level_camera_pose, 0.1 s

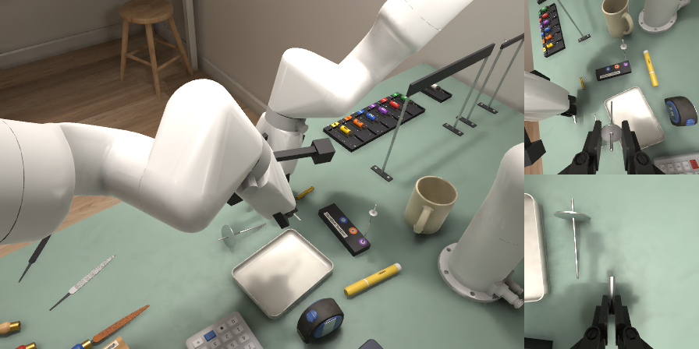R 29 613 590, -21 97 -15, -59 0 80, 8. L 49 481 428, 39 86 33, 31 21 -93, 25. Camera 668, 3 71 71, 100 -4 0
R507653398479597485441500580008 L512620357539586533531521407025

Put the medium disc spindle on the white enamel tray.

R507653398479597485441500580001 L515627355539587529544510411000
